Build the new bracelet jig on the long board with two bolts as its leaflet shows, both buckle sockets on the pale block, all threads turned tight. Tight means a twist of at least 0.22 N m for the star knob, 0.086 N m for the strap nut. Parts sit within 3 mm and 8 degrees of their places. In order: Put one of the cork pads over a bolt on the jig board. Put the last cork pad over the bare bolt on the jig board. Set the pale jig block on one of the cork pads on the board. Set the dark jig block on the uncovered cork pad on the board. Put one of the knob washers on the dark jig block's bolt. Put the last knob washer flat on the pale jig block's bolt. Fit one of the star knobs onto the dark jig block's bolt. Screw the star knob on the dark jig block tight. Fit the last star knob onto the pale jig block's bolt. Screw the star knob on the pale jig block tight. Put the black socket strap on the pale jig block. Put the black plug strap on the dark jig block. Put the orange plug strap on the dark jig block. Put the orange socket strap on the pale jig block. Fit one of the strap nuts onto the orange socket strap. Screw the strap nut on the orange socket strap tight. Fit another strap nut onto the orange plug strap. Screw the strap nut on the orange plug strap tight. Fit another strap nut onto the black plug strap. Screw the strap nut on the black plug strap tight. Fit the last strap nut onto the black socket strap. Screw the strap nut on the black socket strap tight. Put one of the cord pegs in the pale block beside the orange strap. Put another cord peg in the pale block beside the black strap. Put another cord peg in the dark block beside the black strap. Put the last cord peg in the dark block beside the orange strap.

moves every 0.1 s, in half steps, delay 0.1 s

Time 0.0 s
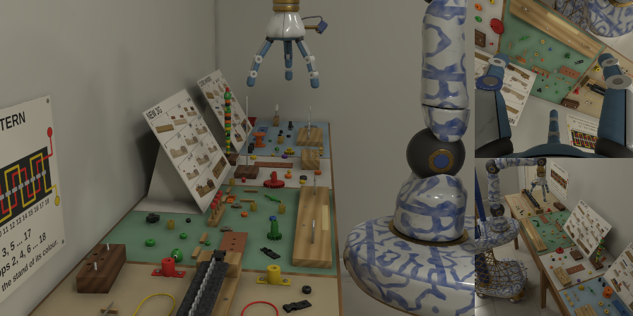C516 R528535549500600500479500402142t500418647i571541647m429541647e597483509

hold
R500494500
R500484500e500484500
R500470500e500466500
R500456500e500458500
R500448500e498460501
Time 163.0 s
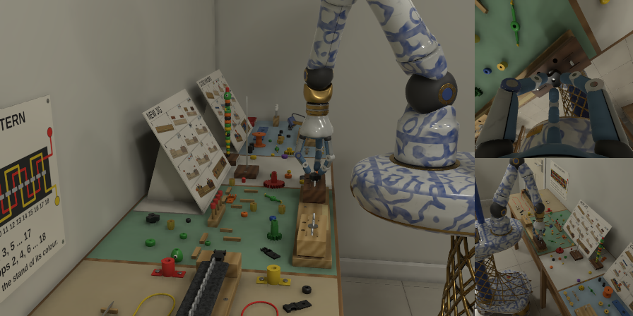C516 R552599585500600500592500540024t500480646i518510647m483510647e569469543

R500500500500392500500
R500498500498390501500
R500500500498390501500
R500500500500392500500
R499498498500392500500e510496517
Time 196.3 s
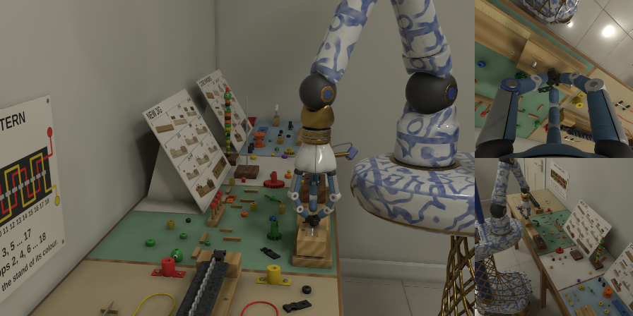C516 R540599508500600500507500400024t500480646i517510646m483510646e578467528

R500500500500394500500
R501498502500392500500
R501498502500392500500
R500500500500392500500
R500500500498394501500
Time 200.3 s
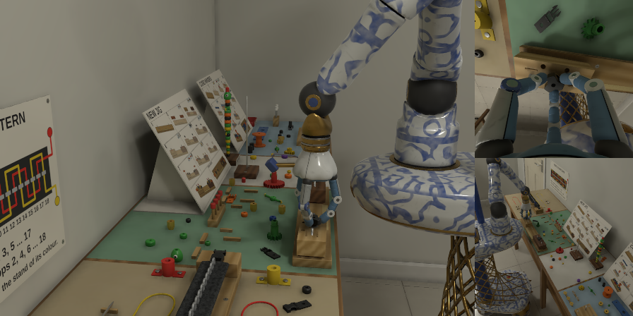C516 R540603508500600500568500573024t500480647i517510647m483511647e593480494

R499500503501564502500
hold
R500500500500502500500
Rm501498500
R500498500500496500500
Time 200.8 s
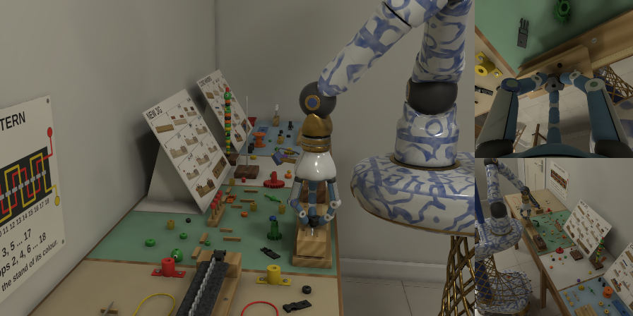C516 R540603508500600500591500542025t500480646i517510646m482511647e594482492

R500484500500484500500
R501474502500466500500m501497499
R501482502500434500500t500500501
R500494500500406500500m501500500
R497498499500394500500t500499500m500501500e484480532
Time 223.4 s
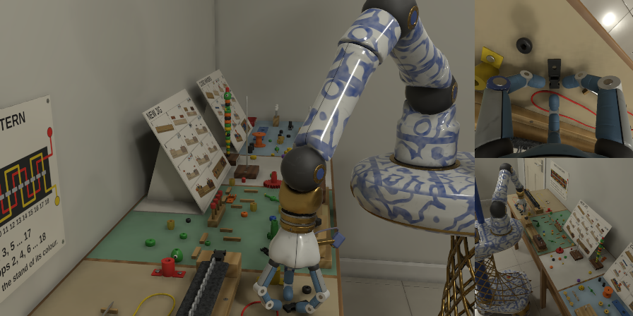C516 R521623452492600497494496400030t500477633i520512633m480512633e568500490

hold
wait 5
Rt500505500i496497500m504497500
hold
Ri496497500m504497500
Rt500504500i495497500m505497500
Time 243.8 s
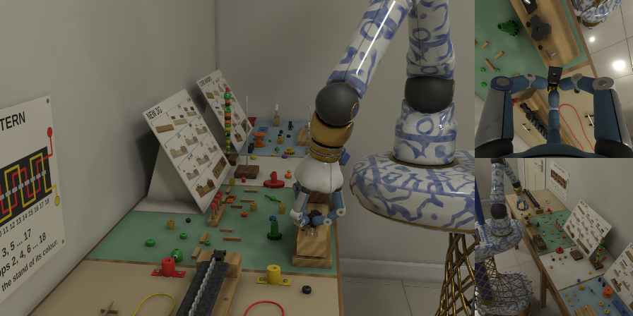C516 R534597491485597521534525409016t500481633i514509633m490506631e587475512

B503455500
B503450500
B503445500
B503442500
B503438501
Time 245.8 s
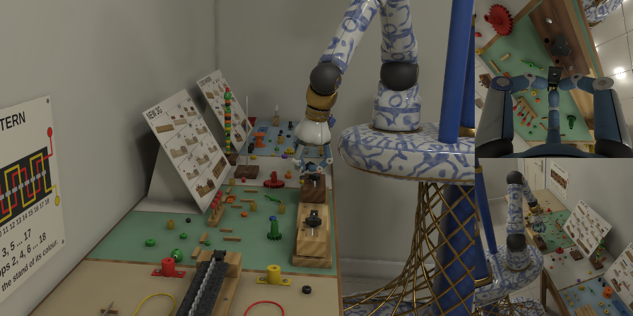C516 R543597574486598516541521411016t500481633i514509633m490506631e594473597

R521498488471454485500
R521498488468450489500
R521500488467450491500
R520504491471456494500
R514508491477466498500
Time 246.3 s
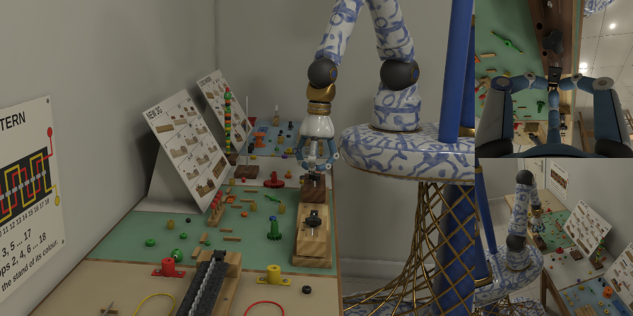C516 R549597570495599486576495435016t500481633i514509633m490506631e585469615

R508514494487482500500
R504516498495494498500
R501512502
hold
hold
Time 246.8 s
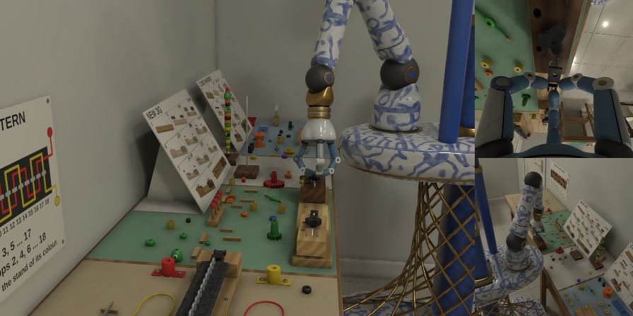C516 R551600569498597477583489446016t500481633i514509633m490506631e580471618

hold
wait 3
R496508497495496503500
R494514496489490505500
R495514498
R497512499496498502500
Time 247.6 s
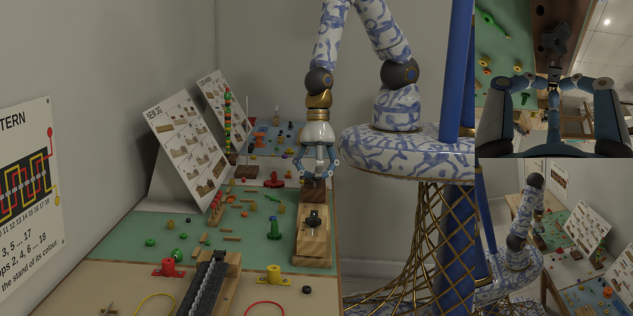C516 R550602569497596473586488450016t500481633i514509633m490506631e576473620

R500512500
R499510503
hold
hold
R502500499
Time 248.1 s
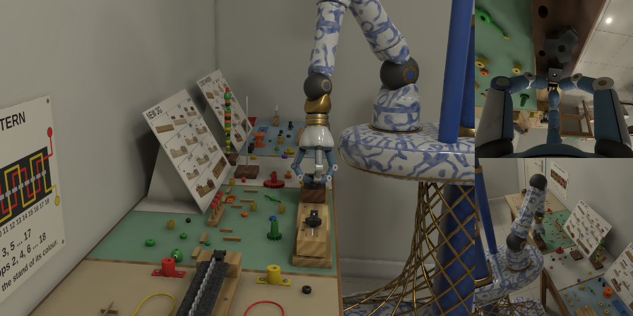C516 R550605569497596472586488450016t500481633i514509633m490506631e574474620

hold
R500500500
hold
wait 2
R500506500
R500510500
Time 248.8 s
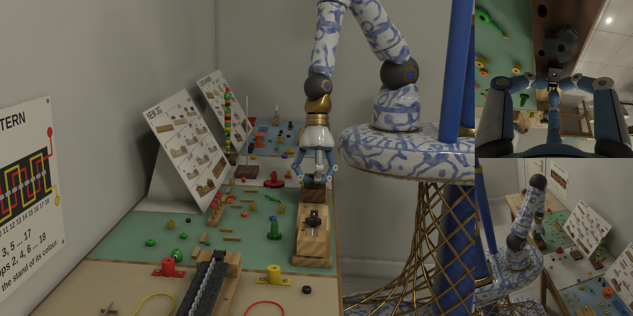C516 R550605569497596472586488450016t500481633i514509633m490506631e573475620

R500510500
R500510500
R500508500
R500506500
hold
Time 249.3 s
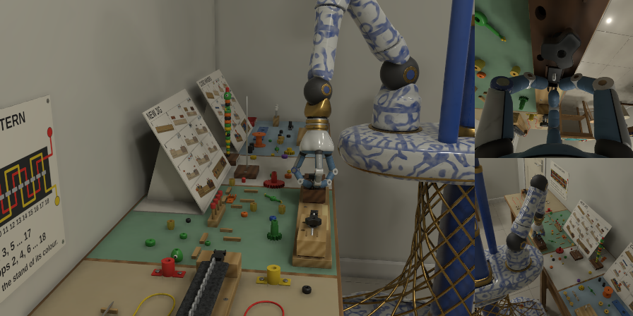C516 R550608568497596472586488450016t500481633i514509633m490506631e572476619

hold
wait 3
Rt500501499i499498499
Rt500501500i499500500
Rt500499500i501501500m499501500
Rt500498500i502501500m498501500
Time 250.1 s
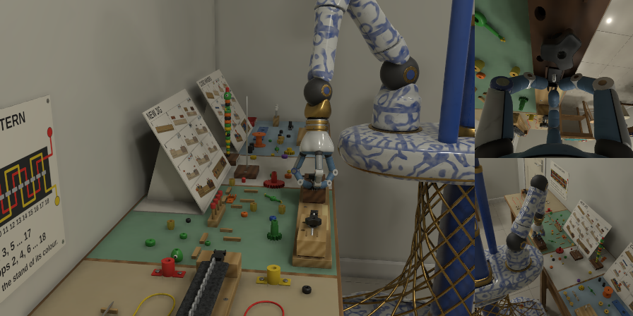C516 R550608568497596472586488450016t500481633i514509633m490506631e572476619

Rt500497500i503501500m497502500
Rt500494500i506503500m491505501
Rt500497500
Ri506502500m493504501
Rm497502501
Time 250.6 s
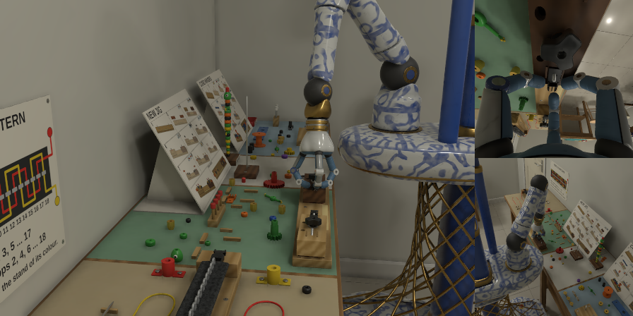C516 R550608568497596472586488450029t500476633i518512632m482510631e572476619

Ri504501501
hold
hold
R500484500t500497500i505502501m497502500
R498468501500502500500t500495500i508503501m495503500
R494458505501512497500i504502500
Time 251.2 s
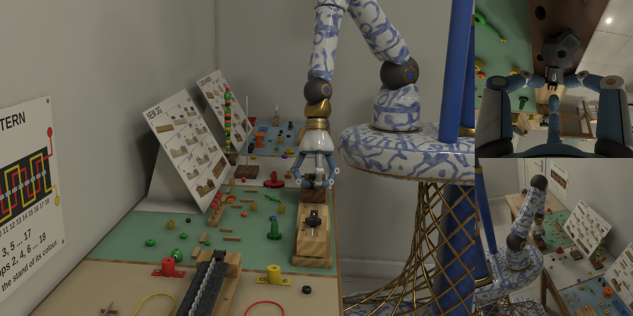C516 R549606568497596472586488450035t500475633i523513633m479512632e574474620

R486460509503526492500i501501500
R475478512504548485500e520490491
R466500516506566480500e505504478
R461508521505572478500i499500500e497510475
R462508523506574480500e495510476
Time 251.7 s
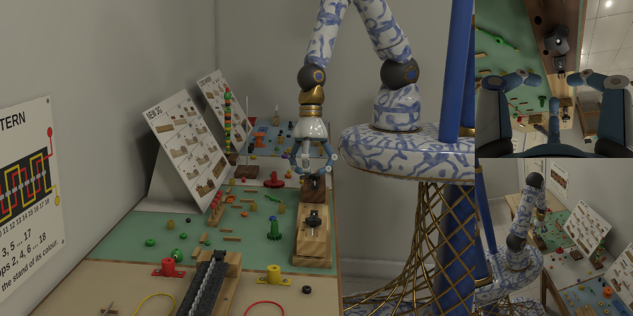C516 R543600572498597476556481419043t500471633i526515633m475515632e578472617

R463508520507574481500e494512474
R461508521507574483500
R461508521507574483500
R461508521508576485500
R463508520508576485500
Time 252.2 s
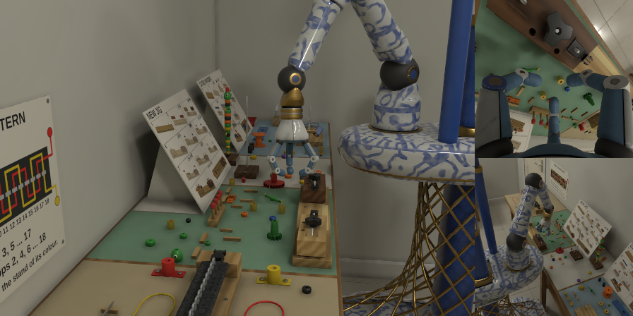C516 R533602578501598482485483403042t500471633i525515633m475515632e576476610

R463508520509576487500
R462508523510574489500
R461508521510576489500
R461508521508576489500
R463508520509574491500e493528466
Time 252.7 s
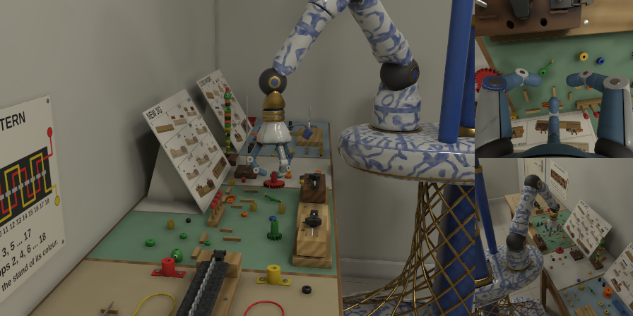C516 R522604584503599490421496438042t500471633i525515633m475515632e573483602

R461508521510576493500
R461508521511576495500
R462508523511576495500
R461508521511576495500
R463508520512576497500
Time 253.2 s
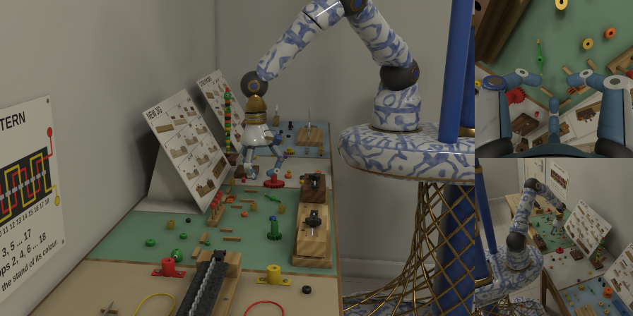C516 R511607590506600496400506508042t500471633i525515633m475515632e569492594

R463510520513574498500
R467510518511566499500e488542475
R474514515509554500500
R486520509504532500500
R495522503
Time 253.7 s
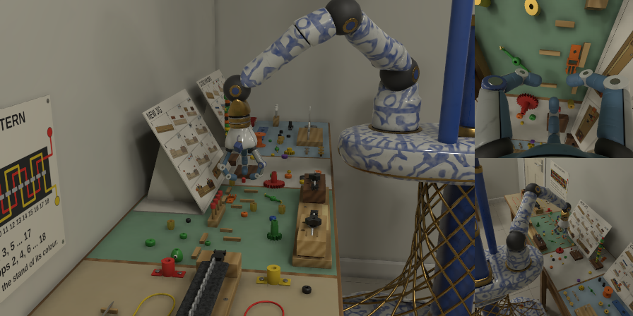C516 R503610595508600502423504563042t500471633i525515633m475515632e565502589

R498516501501500502500
hold
R502500499500500500500
hold
hold
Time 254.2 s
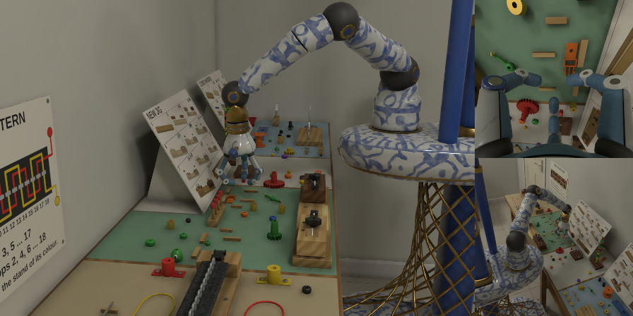C516 R502613595507600502424504565042t500471633i525515633m475515632e565504589

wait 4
R501498502
hold
hold
hold
R497520495
R496536487501500497500
R496536487
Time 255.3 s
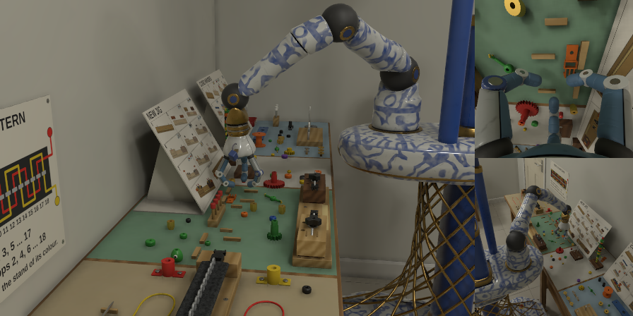C516 R502617594508600503424505565042t500471633i525515633m475515632e563507588

R497524495
R499516498500500500500
R500512500
R504506505
R510504511
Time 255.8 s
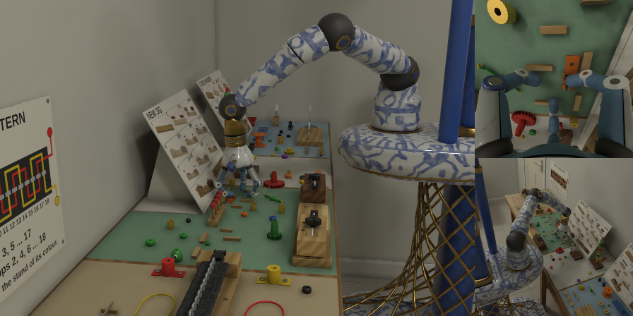C516 R502621593509600503424505565042t500471633i525514631m475515632e562510588

R510502515
R510502515
R512502516i501501502
R512502516
R513502514i501501503
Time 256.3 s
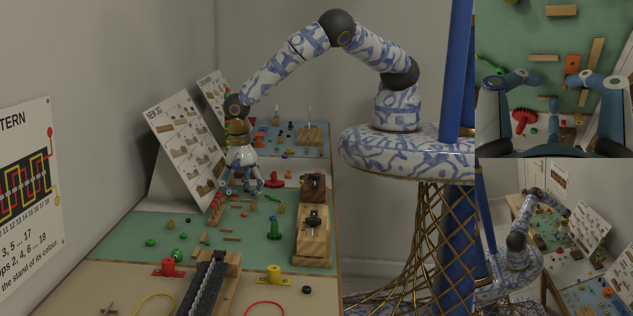C516 R505621597508600503424505565042t500471633i524514631m475515632e562507589

R516502510i502501503
R520502504
R520502499
R521502497i502501503
R521504497
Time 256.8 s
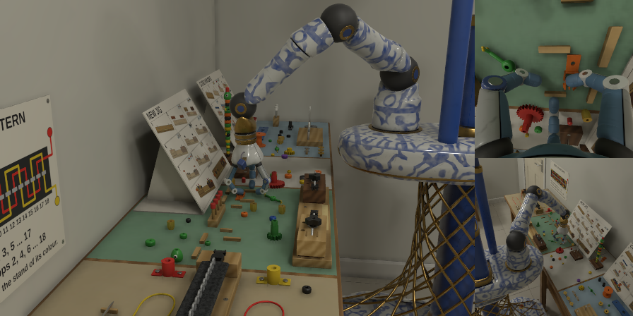C516 R509621598508600503424504565042t500471633i525515632m475515632e564504589

R521504497
R518504496
R512504497
Ri503500503
hold
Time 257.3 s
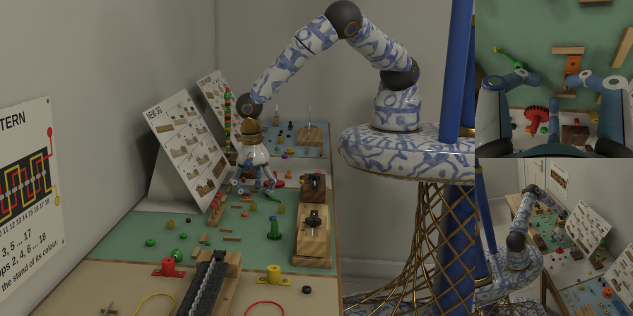C516 R512621597508600503424504565041t500471633i524514632m475515632e566503588

Ri504501503
hold
Ri505501503
R503502501
R500492500502498499500
R495480498506498499500
R481472498519500502500i501501500e522514467
R471470499528500507500i498500498e527528454
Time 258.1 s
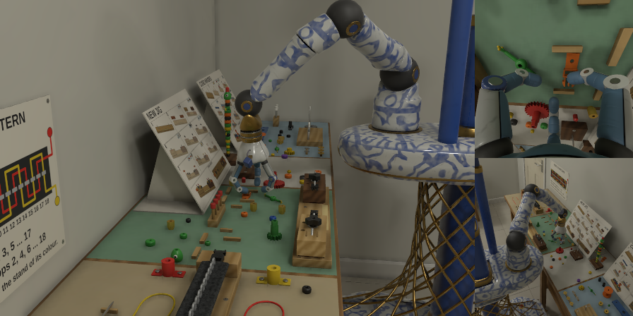C516 R511617598508599510424500564044t500471633i528515635m475515632e569503585

R472476498525500506500i497500498
R479484499518500505500i498499498
R488492499511498504500
hold
hold
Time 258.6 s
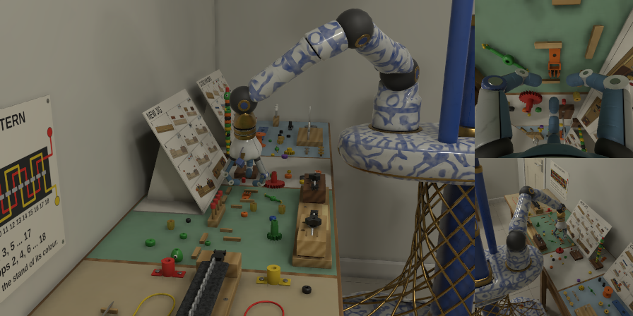C516 R506613597504597524423488563042t500471633i526514632m475515632e572508579

hold
hold
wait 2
R500518500497502499500
R499534498497504499500
R499536498
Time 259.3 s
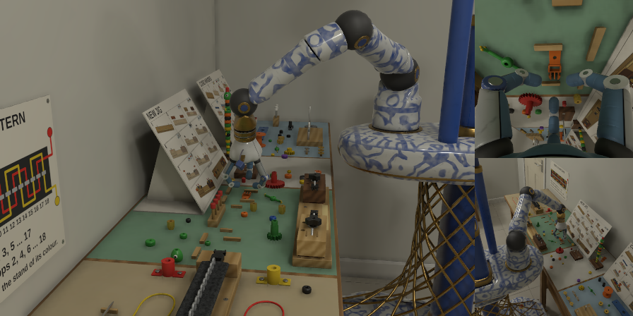C516 R506617597505597523424489564042t500471633i526514632m475515632e570510579

R501528497498502501500
R499520498
R500514500
R500508500
hold
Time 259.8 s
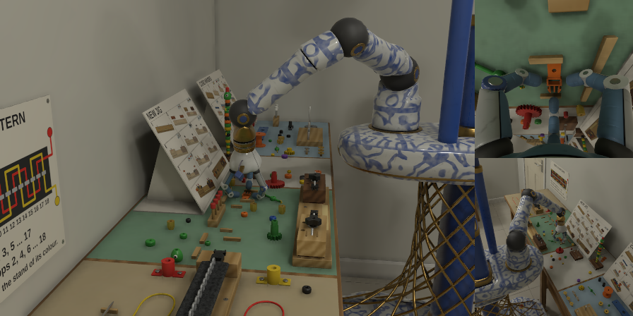C516 R506622597505597522425489565042t500471633i525514632m475515632e569513579

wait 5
Rt500506500i495498500m504497500
Rt500512500i490495500m509495500
Rt500512500i490494500m510494500
Rt500499499i499499499m501499499
Rt500499498i497498497m502499498
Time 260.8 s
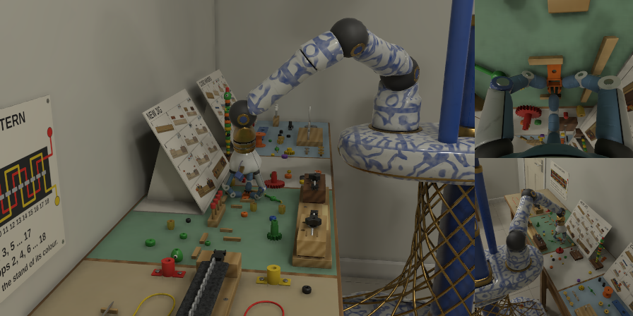C516 R506622597505597522425489565025t500481633i518512633m483510632e569513579

Rt500500498
Rt500503499i496498498m503498499
Ri497498499
Rt500503499i497497499m502499499
Rm502499500
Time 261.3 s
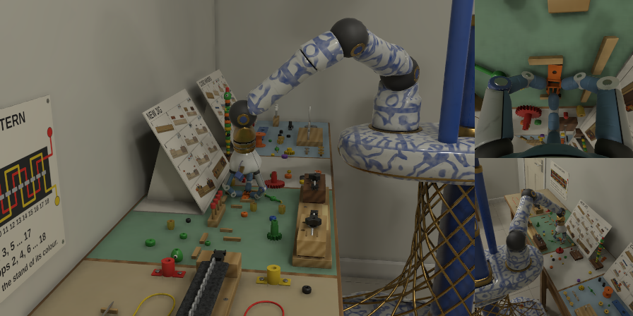C516 R506622597505597522425489565024t500479632i517511631m484509630e569513579

Rt500503499
R501492502i497496498
R502476504t500504499i496496498
R504452503
R504430500
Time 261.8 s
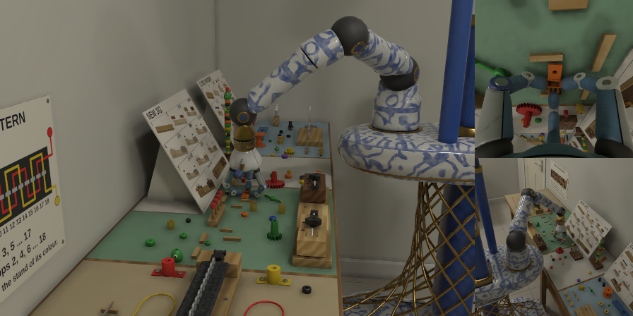C516 R506619597505597522425489565022t500480632i517512632m486508630e570509580

R529430501500498500500
R570444507499496498500e563436497
R601458512501494497500
R612468513501494497500i497494497
R615472514501494497500
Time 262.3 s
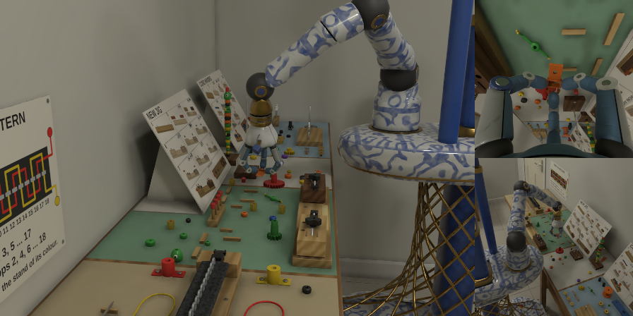C516 R523603599504598521422489562022t500480633i516512632m486508630e587491581

R616474515502494495500
R609478514502496495500
R597480513503496496500e569458520
R571494508e547476511
R536512505e514498498
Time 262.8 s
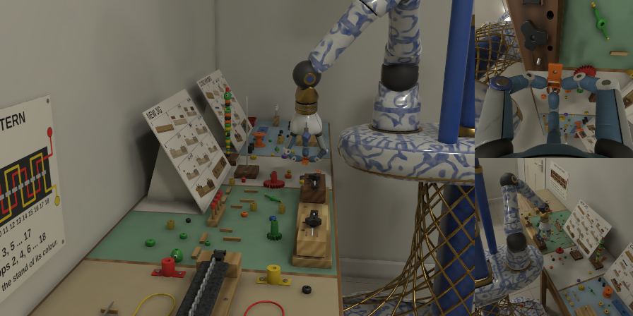C516 R552597602504598522419491558022t500480633i517511632m486508630e606477587

R510518502501500497500e496508491
hold
R500502500
hold
hold
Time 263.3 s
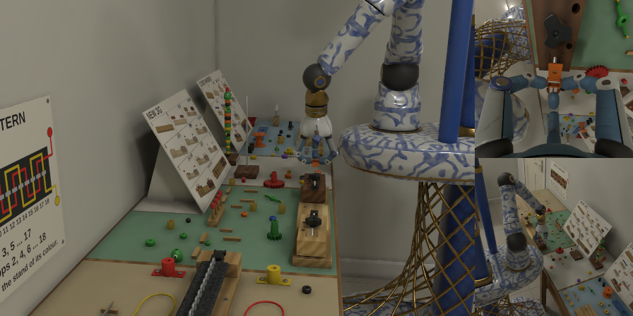C516 R554600603505597522419491558022t500480633i517511632m486508630e605478586

hold
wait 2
R500508500504496498500
R500518500508494494500
R500518500
R500514500
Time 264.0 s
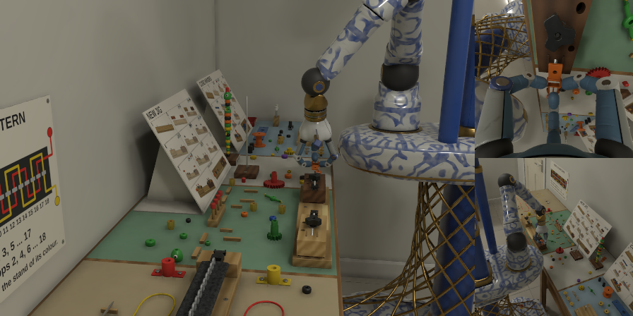C516 R554603603507596526417491556022t500480633i517511632m486508630e604482582

R501510502500500500500
R500508500
R500506500
hold
hold
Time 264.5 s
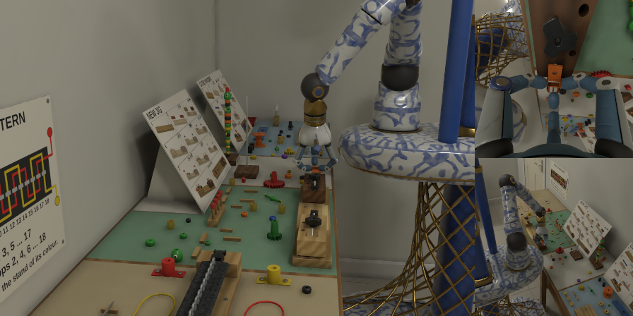C516 R554605603507596526417491556022t500480633i517511632m486508630e603483582

hold
hold
hold
Ri497494498m501500500
hold
hold
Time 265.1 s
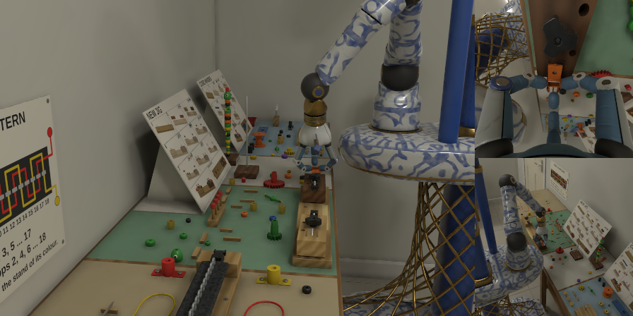C516 R554605603507596526417491556022t500480633i517511633m486508630e603483582

R500490500
R500484500
hold
hold
hold
